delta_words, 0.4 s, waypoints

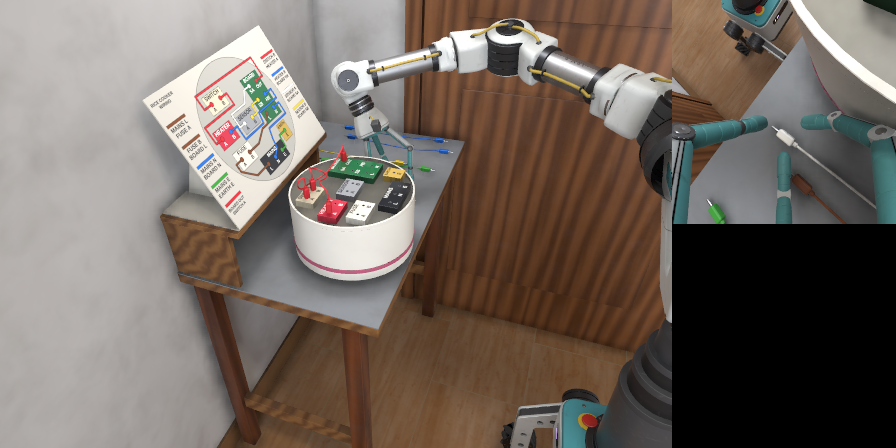R 114 756 1123, 41 86 -31, -85 49 21, 41, tips 0 -26 200, 23 14 199, -24 14 200. Base. Camera 1553, -4 61 79, 100 7 0

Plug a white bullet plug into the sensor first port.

R right 14 down 29 away 7 ccw 1 close 31t500510498i488493498m512493498 B500500500
